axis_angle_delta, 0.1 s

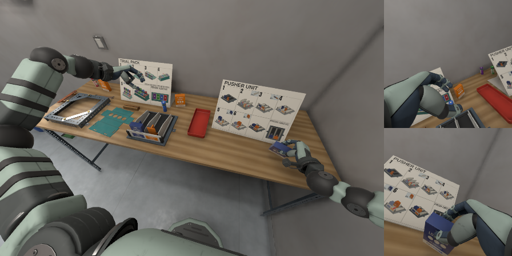R 521 -303 158, 57 30 -77, 80 -40 44, 22, tips 13 16 105, 20 51 106, 5 51 105, -8 36 47. L 582 363 339, 20 -54 -82, -98 -6 -20, 39, tips 12 -14 105, 20 -65 105, 5 -66 105, -8 -34 55. Base. Camera 130 18 637, 64 15 -75, 23 -97 0

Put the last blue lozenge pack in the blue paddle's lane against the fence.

right position: -0.8 0.2 0.4; rotation: -0.20 -0.51 0.84 8.2; gripper: 0.8; thumb: 0.2 1.9 -0.4; index: -0.2 -0.9 -0.3; middle: 0.0 -0.8 -0.3; ring: 0.0 0.0 0.0
left position: 0.0 0.0 0.0; gripper: 3.9; thumb: 0.0 0.0 0.0; index: 0.0 0.1 0.0; middle: 0.0 -0.1 0.0; ring: 0.0 0.0 0.0
base: 0.0 0.0 0.0
